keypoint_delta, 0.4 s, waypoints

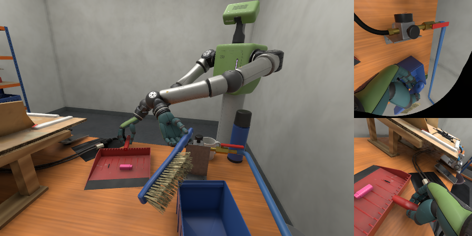R -241 425 759, 8 93 -36, -97 0 -23, 16, tips 15 32 125, 19 63 125, 3 62 125, -12 61 122, -29 59 109. L 45 241 484, 44 -9 -89, -28 -96 -4, 16, tips 14 -28 125, 22 -59 125, 5 -60 125, -12 -57 122, -28 -57 109. Camera 477, 2 34 94, 100 -5 0

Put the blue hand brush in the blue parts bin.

R545499502476501492504501504t499533486i501483493m500494498r500496498l501499500 L533486440561536533547507537t507466487i498516493m500507498r501507497l500500500
